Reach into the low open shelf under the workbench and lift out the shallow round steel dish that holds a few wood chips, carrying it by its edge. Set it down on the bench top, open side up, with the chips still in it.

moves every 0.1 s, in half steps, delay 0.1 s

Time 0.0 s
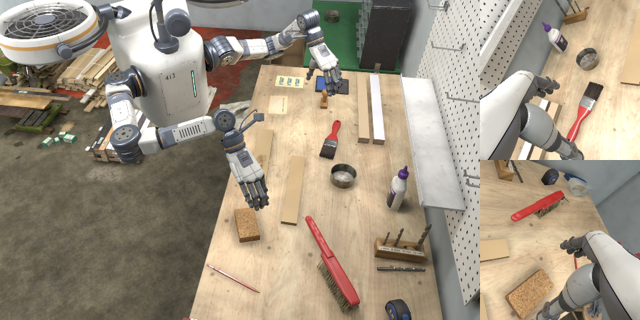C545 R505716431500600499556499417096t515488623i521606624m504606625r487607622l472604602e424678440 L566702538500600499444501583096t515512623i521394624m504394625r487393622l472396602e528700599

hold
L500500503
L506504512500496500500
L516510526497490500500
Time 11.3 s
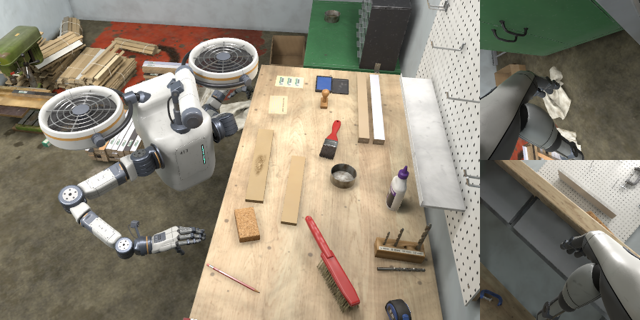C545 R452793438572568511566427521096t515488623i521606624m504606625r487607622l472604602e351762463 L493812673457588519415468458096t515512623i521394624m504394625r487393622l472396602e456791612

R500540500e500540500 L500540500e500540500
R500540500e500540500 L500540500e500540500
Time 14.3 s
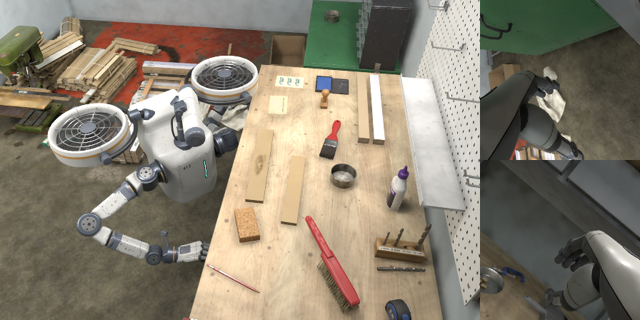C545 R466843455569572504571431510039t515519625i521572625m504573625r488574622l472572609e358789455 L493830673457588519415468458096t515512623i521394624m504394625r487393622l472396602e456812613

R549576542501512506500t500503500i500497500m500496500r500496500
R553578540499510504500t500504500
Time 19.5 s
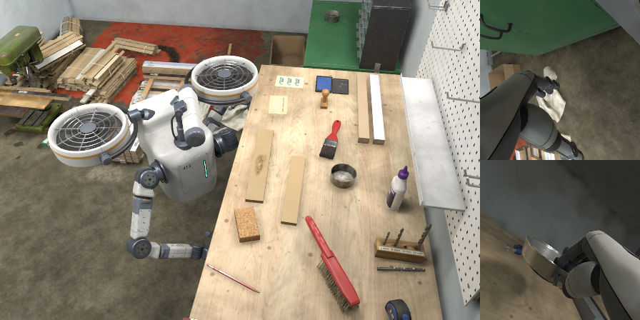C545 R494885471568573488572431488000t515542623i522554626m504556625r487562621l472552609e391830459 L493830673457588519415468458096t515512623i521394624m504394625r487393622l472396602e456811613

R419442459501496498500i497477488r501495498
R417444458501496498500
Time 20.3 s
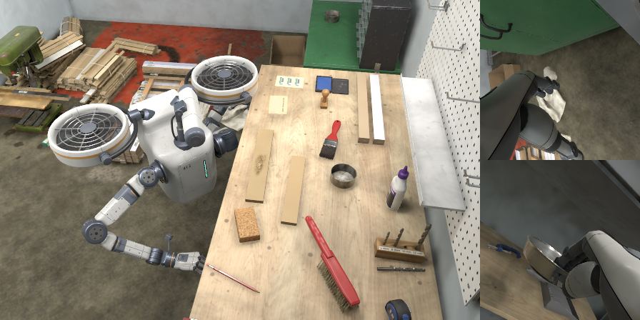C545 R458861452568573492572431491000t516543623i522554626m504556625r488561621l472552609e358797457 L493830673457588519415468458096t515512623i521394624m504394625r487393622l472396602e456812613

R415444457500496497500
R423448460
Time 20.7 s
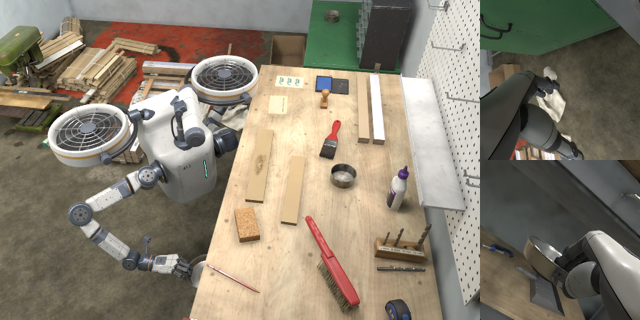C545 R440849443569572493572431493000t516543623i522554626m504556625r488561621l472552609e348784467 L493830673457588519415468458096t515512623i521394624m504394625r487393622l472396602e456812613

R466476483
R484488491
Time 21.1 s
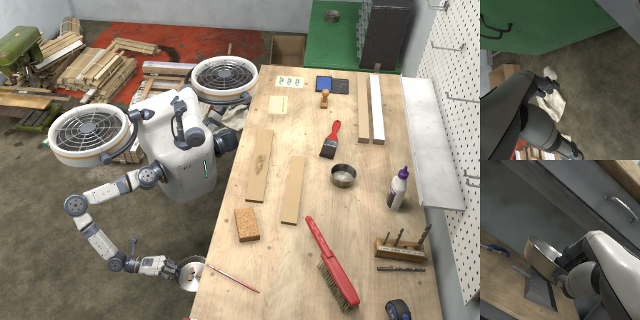C545 R431844439569572494572431494000t516543623i522554626m504556625r488561621l472552609e345780471 L493830673457588519415468458096t515512623i521394624m504394625r487393622l472396602e456812613

hold
R500498500500500497500
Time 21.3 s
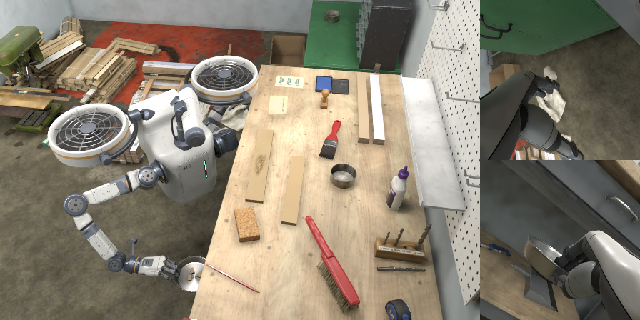C545 R431844439568573494573431494000t516543623i522554626m505556625r488561621l472552609e345780471 L493830673457588519415468458096t515512623i521394624m504394625r487393622l472396602e456812613

hold
L500498500
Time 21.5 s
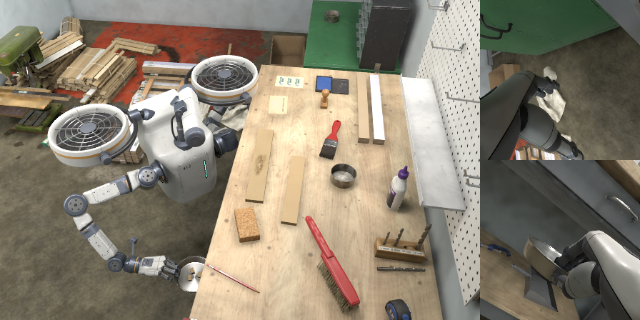C545 R431844439569573494572431494000t516543623i522554626m505556625r488561621l472552609e345780471 L493830673457588519415468458096t515512623i521394624m504394625r487393622l472396602e456812613

R500492500e499498502 L500494500e500494500
R500486500e499490502 L500488500e500486500
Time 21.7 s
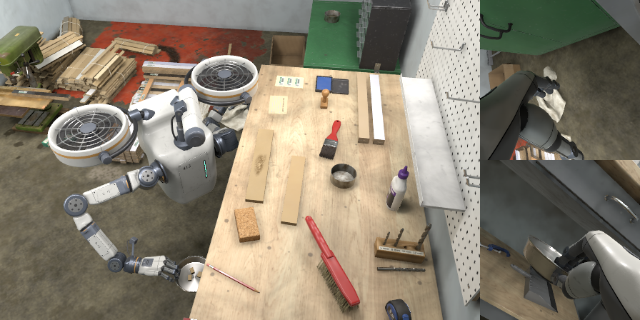C545 R431844439569572494572431494000t516543623i522554626m505556625r488561621l472552609e345780471 L493830673457588519415468458096t515512623i521394624m504394625r487393622l472396602e456812613

R500478500e500482500 L500482500e500480500
R500474500e500476500 L500476500e500474500
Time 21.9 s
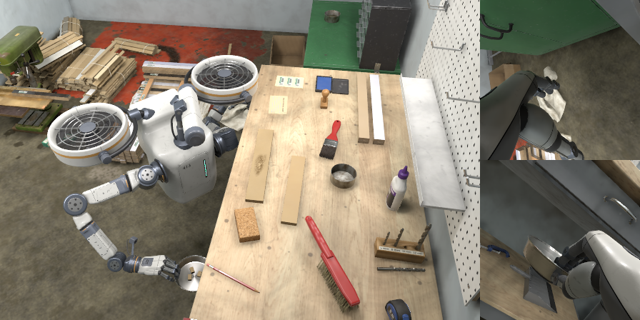C545 R431842439569572494572431494000t516543623i522554626m505556625r488561621l472552609e345779472 L493828673457588519415468458096t515512623i521394624m504394625r487393622l472396602e456810613

R500468500e500468500 L500470500e500468500
R500462500t506533481e500462500 L500464500e500462500
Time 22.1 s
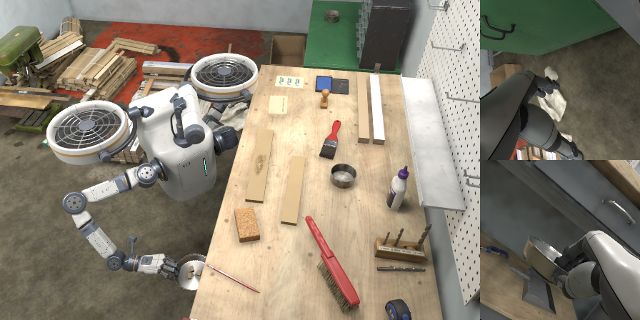C545 R431840439569572494572431494000t516543623i522554626m505556625r488561621l472552609e345776472 L493827673457588519415468458096t515512623i521394624m504394625r487393622l472396602e456807613

R500456500e499458502 L500458500e500458500
R500450500e498454503 L500452500e500454503
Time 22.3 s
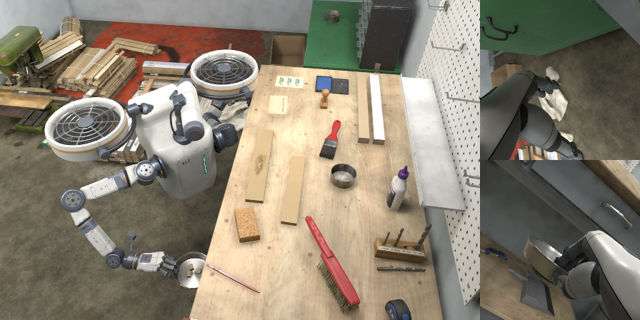C545 R431836439569572494572431494000t516542623i522554626m505556625r488561621l472552609e345772472 L493823673457588519415468458096t515512623i521394624m504394625r487393622l472396602e456803613

R500448500e497456505 L500450500e500454503
R499450502e498456503 L500452500e500456503
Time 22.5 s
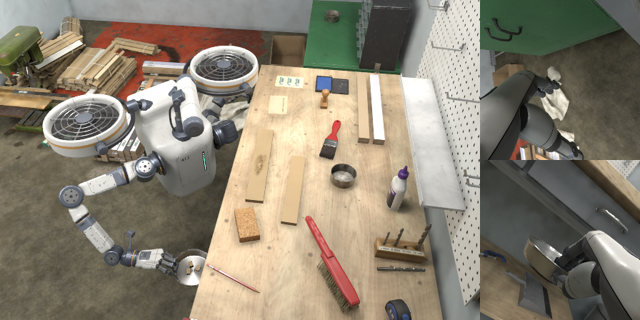C545 R431830439569572494572431494000t516542623i522554626m505556624r488561621l472552609e345767472 L493816673457588519415468458096t515512623i521394624m504394625r487393622l472396602e456798613

R500460500e500460500 L500460500e500462500
R500464500e500464500 L502464501e500462500
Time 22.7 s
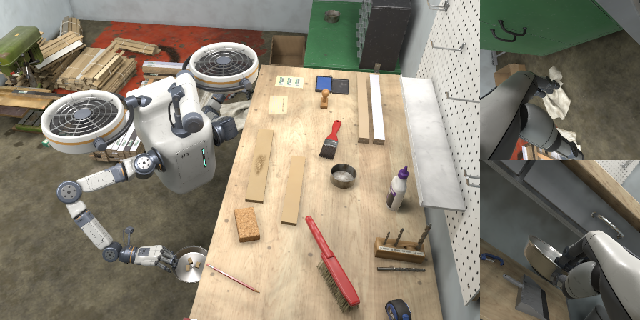C545 R431824439569572494572431494000t516542623i522554626m505556624r488561621l472552609e344762473 L493811673457588519415468458096t515512623i521394624m504394625r487393622l472396602e456793613

R500460500e500462500 L502462501e500462500
R498460499e500462500 L500462500e500462500
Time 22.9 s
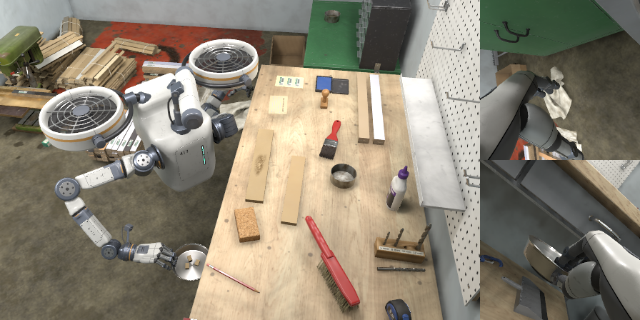C545 R432821439569572494572431494000t516542623i522554626m505556624r488561621l472552609e344758472 L493807673457588519415468458096t515512623i521394624m504394625r487393622l472396602e456789613

R500460500e499462502 L500462500e500462500
R500460500e500462500 L500462500e500462500
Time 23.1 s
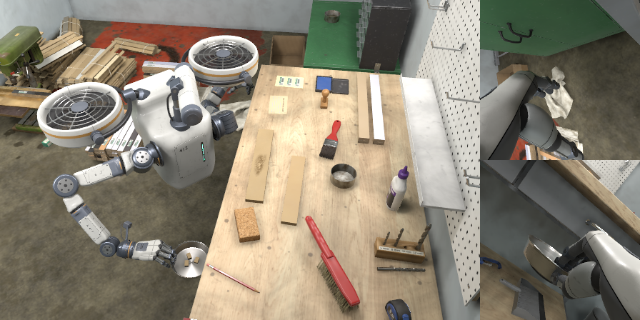C545 R431816439569572494572431494000t516542623i522554626m505556624r488561621l472552609e344754472 L493803673457588519415468458096t515512623i521394624m504394625r487393622l472396602e456785613

R499460502e500462500 L499464502e500462500
R498462499e500462500 L500464500e500462500
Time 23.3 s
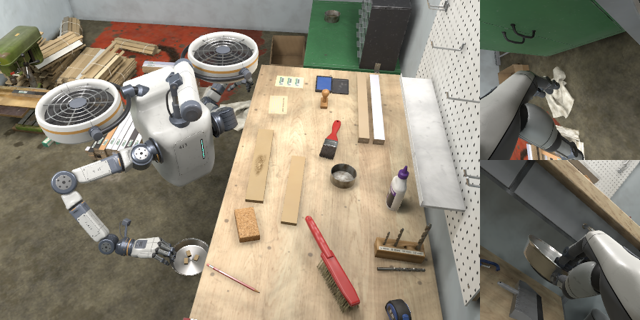C545 R432812439569572494572431494000t516542623i522554626m505556624r488561621l472552609e344750473 L493799673457588519415468458096t515512623i521394624m504394625r487393622l472396602e456781613

R500462500e501462498 L500464500e500464500
R500462500e500464500 L500462500e500464500
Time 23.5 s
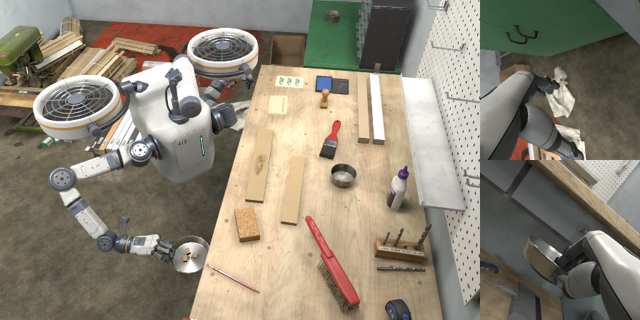C545 R431808439569572494572431494000t516542623i522554626m505556624r488561621l472552609e344746473 L493794673457588519415468458096t515512623i521394624m504394625r487393622l472396602e456777613

R500462500e500466500 L500466500e501464498
R500458500e500460500 L500460500e500460500
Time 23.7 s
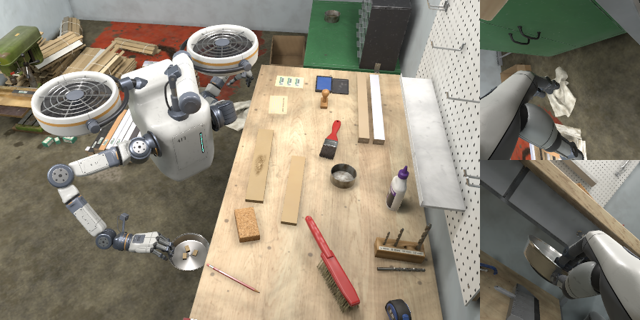C545 R431804439569572494572431494000t516542623i522554626m505556624r488561621l472552609e344742472 L493790673457588519415468458096t515512623i521394624m504394625r487393622l472396602e456773613

R500458500e500460500 L500460500e500460500
R499458502e500460500 L500460500e500460500
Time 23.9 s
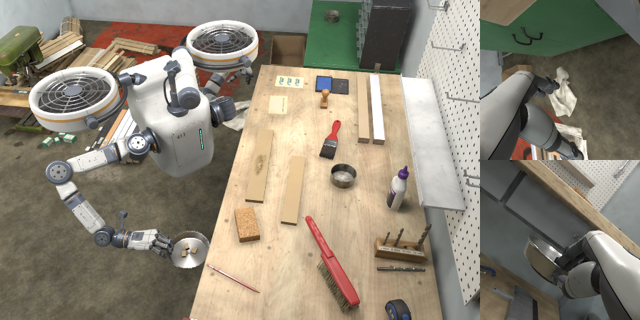C545 R431800439569572494572431494000t516542623i522554626m505556624r488561621l472552609e344737472 L493786673457588519415468458096t515512623i521394624m504394625r487393622l472396602e456768613

R500460500e500460500 L500462500e500460500
R500460500e500462500 L500462500e500460500
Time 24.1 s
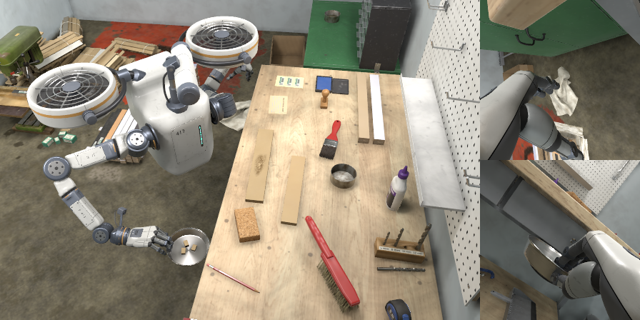C545 R431795439569572494572431494000t516542623i522554626m505555624r488561621l472552609e344733473 L493782673457588519415468458096t515512623i521394624m504394625r487393622l472396602e456764613

R500456500e500460500 L499458502e500458500
R500456500e500458500 L499458502e500458500
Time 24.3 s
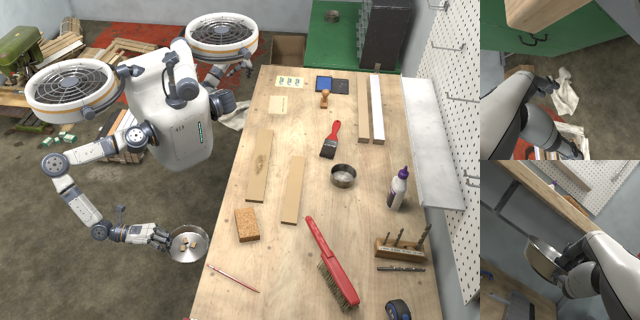C545 R431791439569572494572431494000t516542623i522554626m505556624r488561621l472552609e344729473 L493777673457588519415468458096t515512623i521394624m504394625r487393622l472396602e456759613

R500458500e501458498 L500460500e500460500
R500458500e500458500 L500458500e500460500
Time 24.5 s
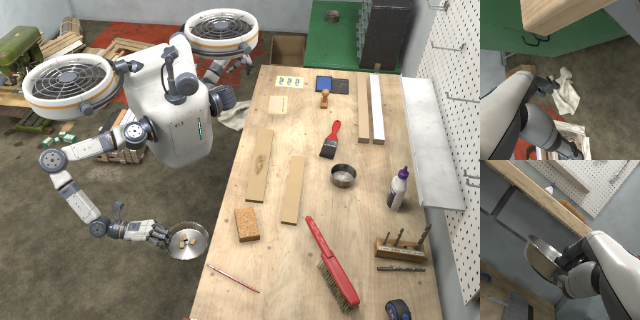C545 R431786439569572494572431494000t516542623i522554626m505556624r488561621l472552609e344724473 L493773673457588519415468458096t515512623i521394624m504394625r487393622l472396602e456755613

R499458502e499460502 L500460500e500460500
R500458500e500460500 L500462500e500460500
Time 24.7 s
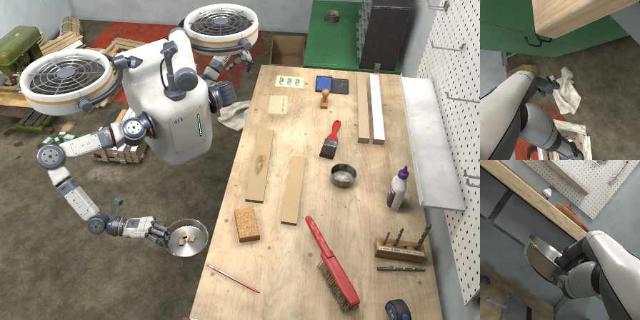C545 R431783439569572494572431494000t516542623i522554626m505556624r488561621l472552609e344719472 L493769673457588519415468458096t515512623i521394624m504394625r487393622l472396602e456750613

R500458500e500460500 L500462500e500460500
R500460500e500460500 L500460500e500460500
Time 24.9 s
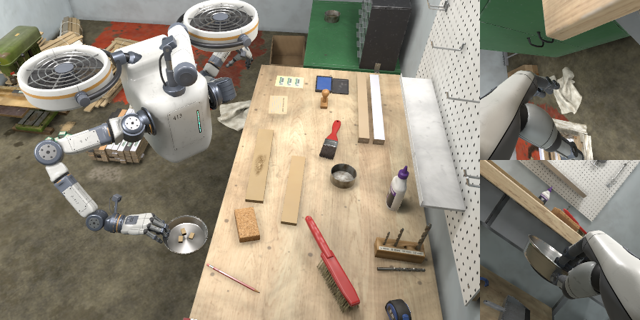C545 R431777439569572494572431494000t516542623i522554626m505556624r488561621l472552609e344715472 L493764673457588519415468458096t515512623i521394624m504394625r487393622l472396602e456746613

R499460502t506533482r500495498e500460500 L500460500e500460500
R500458500e500460500 L500460500e500460500
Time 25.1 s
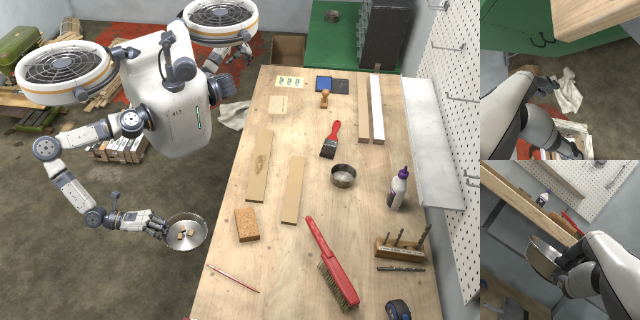C545 R431773439569572494572431494000t516542623i522554626m505556624r488561621l472552609e344711472 L493759673457588519415468458096t515512623i521394624m504394625r487393622l472396602e456742613

R500456500e500460500 L500460500e500460500
R498458499e500460500 L500462500e500460500
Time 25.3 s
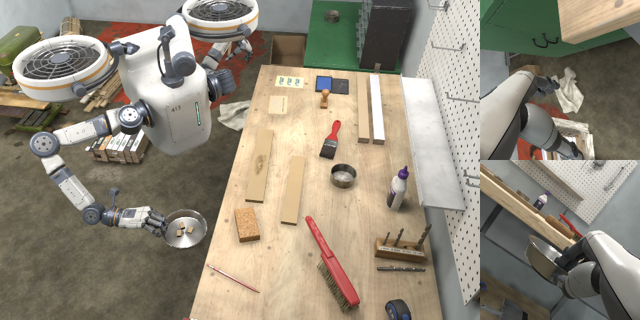C545 R431768439569572494572431494000t516542623i522554626m505555624r488560621l472552609e344706472 L493755673457588519415468458096t515512623i521394624m504394625r487393622l472396602e456737613

R499458502e500460500 L500460500e500460500
R500460500e500462500 L500462500e500460500
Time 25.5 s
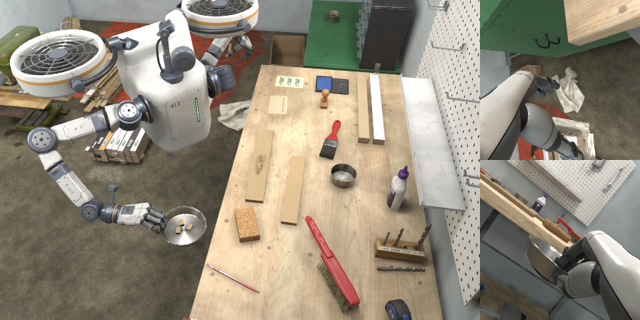C545 R431764439569572494572431494000t516542623i522554626m505555624r488560621l472552609e344702472 L493751673457588519415468458096t515512623i521394624m504394625r487393622l472396602e456733613

R500458500e500460500 L502460501e500460500
R500460500e501460498 L500462500e500460500
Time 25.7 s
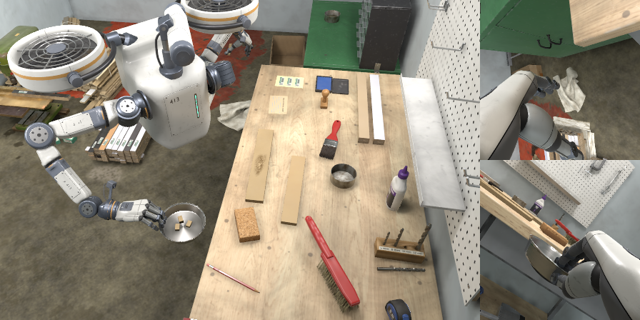C545 R431760439569572494572431494000t516542623i522554626m505555624r488560620l472552609e344697473 L493746673457588519415468458096t515512623i521394624m504394625r487393622l472396602e456728613

R500458500e500460500 L500460500e500460500
R500458500e500462500 L500462500e500460500
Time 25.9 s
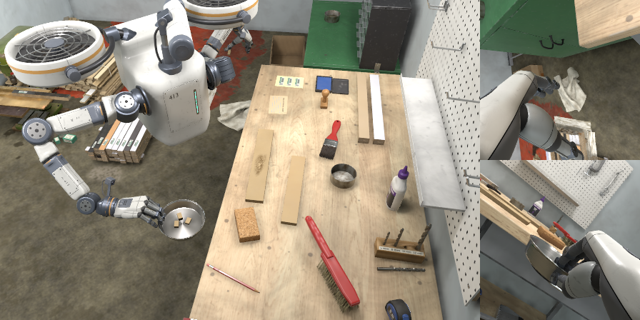C545 R431755439569572494572431494000t516542623i522554626m505555624r488560620l472552609e344693472 L493742673457588519415468458096t515512623i521394624m504394625r487393622l472396602e456724613

R500462500e500462500 L500462500e500462500
R499466502e501464498 L499466502e501464498
